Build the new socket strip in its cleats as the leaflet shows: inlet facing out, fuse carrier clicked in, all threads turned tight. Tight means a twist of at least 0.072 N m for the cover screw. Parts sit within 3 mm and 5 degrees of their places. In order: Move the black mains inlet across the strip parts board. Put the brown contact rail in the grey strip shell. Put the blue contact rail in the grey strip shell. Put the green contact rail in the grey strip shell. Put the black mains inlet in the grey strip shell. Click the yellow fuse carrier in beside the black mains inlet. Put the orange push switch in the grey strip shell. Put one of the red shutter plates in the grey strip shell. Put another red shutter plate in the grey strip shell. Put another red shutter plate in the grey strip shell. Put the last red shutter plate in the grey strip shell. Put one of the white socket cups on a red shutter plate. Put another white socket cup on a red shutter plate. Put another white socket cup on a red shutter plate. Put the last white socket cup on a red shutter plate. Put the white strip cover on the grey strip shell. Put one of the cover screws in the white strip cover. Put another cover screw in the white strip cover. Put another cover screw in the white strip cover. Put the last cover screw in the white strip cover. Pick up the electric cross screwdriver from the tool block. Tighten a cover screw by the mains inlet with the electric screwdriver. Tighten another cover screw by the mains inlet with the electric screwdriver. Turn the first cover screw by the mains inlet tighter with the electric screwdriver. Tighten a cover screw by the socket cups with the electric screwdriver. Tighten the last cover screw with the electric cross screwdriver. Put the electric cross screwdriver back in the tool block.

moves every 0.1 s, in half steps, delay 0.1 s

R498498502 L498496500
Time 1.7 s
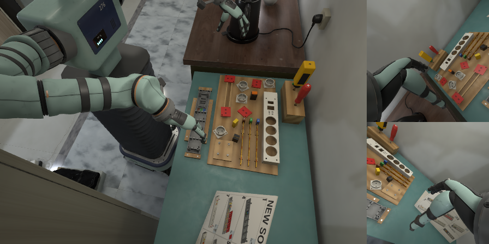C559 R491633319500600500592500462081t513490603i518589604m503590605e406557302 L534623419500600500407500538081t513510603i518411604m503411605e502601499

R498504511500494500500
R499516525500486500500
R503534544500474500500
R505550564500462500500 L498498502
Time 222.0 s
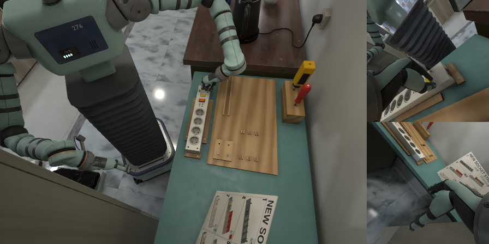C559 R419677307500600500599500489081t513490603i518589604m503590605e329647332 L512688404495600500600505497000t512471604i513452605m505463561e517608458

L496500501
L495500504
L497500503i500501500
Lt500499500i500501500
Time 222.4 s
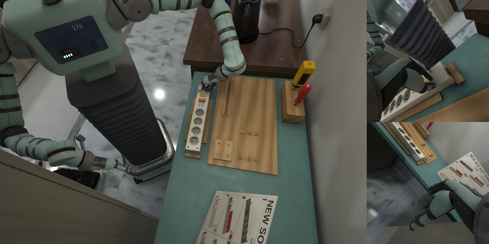C559 R419677307500600500599500489081t513490603i518589604m503590605e329647332 L512689404495600500600505497000t512471604i513452605m505463561e517608458

L496498501t500501500i500499500
Lt500502500
Lt500502500i500498500
Lt500503500i500497500
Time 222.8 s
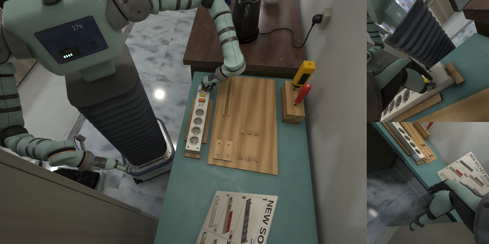C559 R419677307500600500599500489081t513490603i518589604m503590605e329647332 L512689404495600500600505497002t512472604i513451605m505463561e517609458

Lt500504500i499495500
Li499495500m500500501
hold
Li500498500
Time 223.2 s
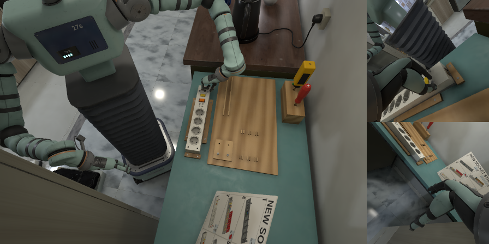C559 R419677307500600500599500489081t513490603i518589604m503590605e329647332 L512689404495600500600505497008t512476604i513447605m505463561e517609458

hold
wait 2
L500484492500494500500
L503472476500484500500i500499500
L509480447500466500500
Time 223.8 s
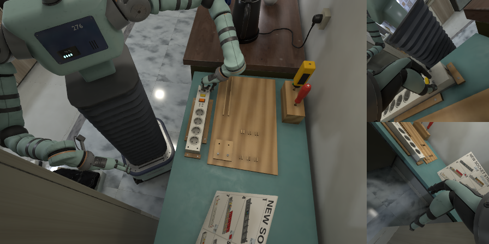C559 R419677307500600500599500489081t513490603i518589604m503590605e329647332 L512688403495600500600505499009t512476604i513445605m505463562e517608458

L512494423498450501500
L515498410498444501500
L517500405499442498500
L517500405499438498500
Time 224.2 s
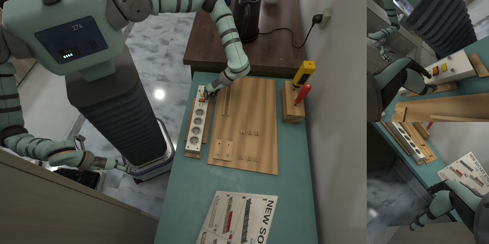C559 R419677307500600500599500489081t513490603i518589604m503590605e329647332 L515686388495600498595505532010t512476604i513444605m505463562e517612454

L515500406498438499500
L515498406498440499500
L515498406498438499500
L515500404498438499500
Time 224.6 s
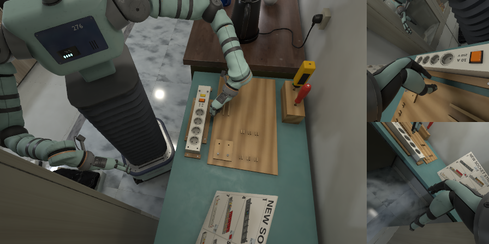C559 R419677307500600500599500489081t513490603i518589604m503590605e329647332 L519687366496600497571505570010t512476604i513444605m505463562e518618446

L517500403498440499500e505506448
L517500405499438498500e505502442
L515500406499438498500e502504439
L514498408498442499500
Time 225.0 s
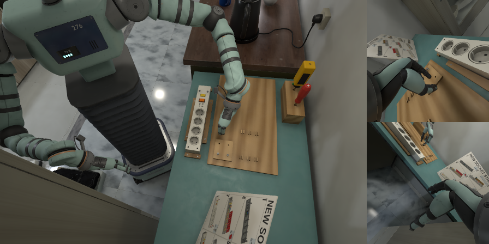C559 R419677307500600500599500489081t513490603i518589604m503590605e329647332 L524687345498600496532504595010t512476604i513444605m505463562e519620435

L513498412498446499500
L511502432498456499500
L505508455498470499500
L502510479499484498500
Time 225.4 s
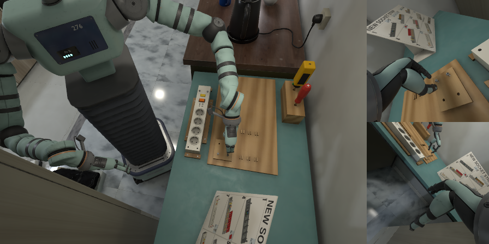C559 R419677307500600500599500489081t513490603i518589604m503590605e329647332 L527688327499600495493505600010t512476604i513444605m505463562e517623421

L500510494499494498500
L500508500
hold
L496500501499500498500
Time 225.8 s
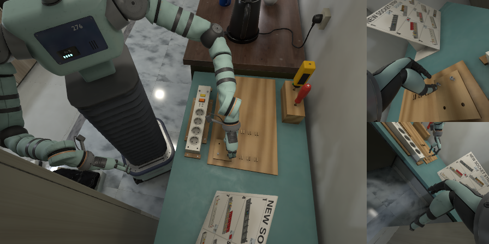C559 R419677307500600500599500489081t513490603i518589604m503590605e329647332 L528691324500600495486505599010t512476604i513444605m505463562e516625418

L496498501
hold
hold
L496510501
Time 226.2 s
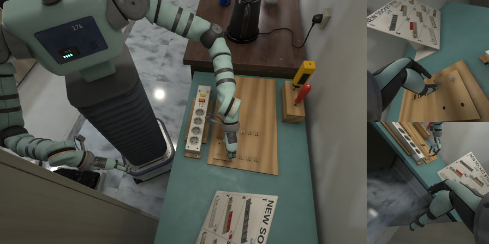C559 R419677307500600500599500489081t513490603i518589604m503590605e329647332 L528691323501600495486505599010t512476604i513444605m505463562e516626418

L496524501
L499520502
L498510501
L496504501
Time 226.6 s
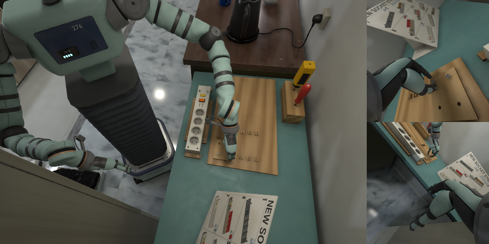C559 R419677307500600500599500489081t513490603i518589604m503590605e329647332 L527695324501600495486505599010t512476604i513444605m505463562e515628417

hold
hold
Lt501497500i500502500
Lt501495500i500504500
Li500504500
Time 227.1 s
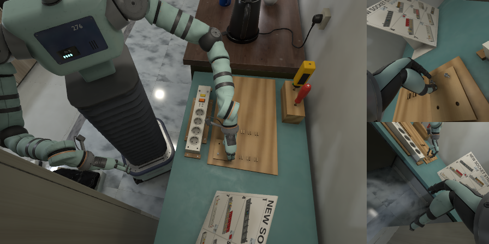C559 R419677307500600500599500489081t513490603i518589604m503590605e329647332 L527697324501600495486505599009t512476604i513445605m505463562e514628417

Lt500496500i500505500
Lt500496500i501505500
Lt500496500i501505500
hold
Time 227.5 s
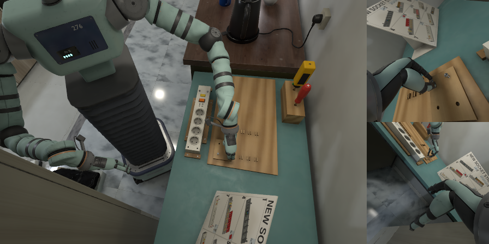C559 R419677307500600500599500489081t513490603i518589604m503590605e329647332 L527697324501600495486505599001t513470605i513450605m505463562e514628417

Lt500499499i500501499
Lm500500499
hold
hold
